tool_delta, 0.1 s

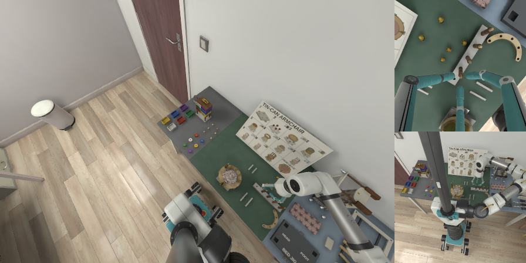R 400 863 64, 0 100 0, -73 0 -69, 26, tips 0 -19 200, 17 10 200, -17 9 199. Base. Camera 1775, 0 89 45, 100 1 0

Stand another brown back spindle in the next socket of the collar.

R500500503500500500499t500501500i500500500m500501500 B500500500
